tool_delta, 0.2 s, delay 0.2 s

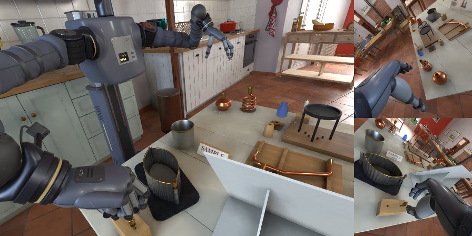R -126 300 207, 10 99 4, 93 -10 35, 24, tips 15 28 124, 24 66 125, 6 66 125, -10 40 66, -21 39 59. L 190 163 907, 0 100 0, -87 0 49, 96, tips 15 12 123, 21 -106 124, 4 -106 125, -12 -107 122, -28 -104 102. Camera 1181, -4 48 88, 100 9 0

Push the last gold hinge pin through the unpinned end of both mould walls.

R500497531500500501500t500500500i500501500m500501500r500500500l501500499 L500500500
